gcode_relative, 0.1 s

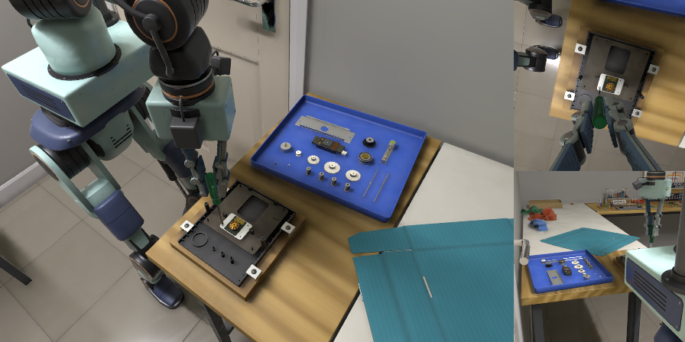R 432 -98 161, 0 -1 -100, 89 45 0, 16. Base. Camera 701 -335 585, -39 52 -75, 84 54 -6

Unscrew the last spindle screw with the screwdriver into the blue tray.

G91 G1 X-0.1 Y-0.4 Z2.0 A0.1 B0.0 C6.7 S0.0
